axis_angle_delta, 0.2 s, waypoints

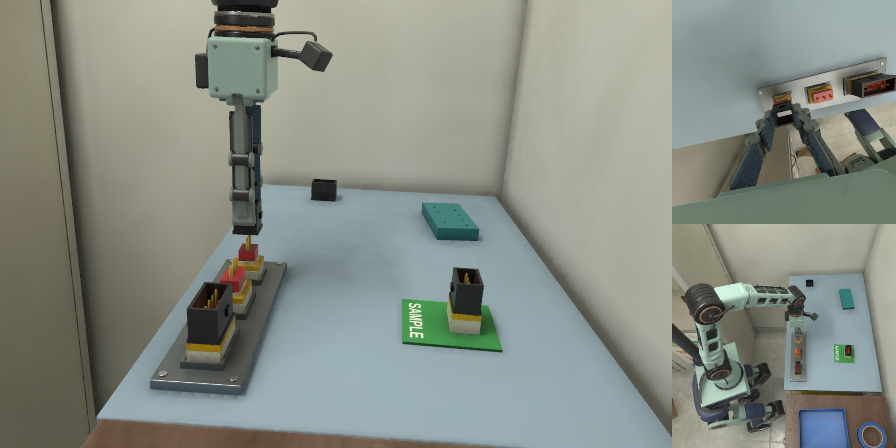R 419 82 107, 0 0 -100, -34 -94 0, 32. Base. Camera 306 -566 301, 31 90 -32, 95 -31 4

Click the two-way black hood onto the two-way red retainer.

position: 0.1 0.0 -0.3; rotation: -0.15 0.26 0.95 0.1; gripper: 0.0
base: 0.0 0.0 0.0
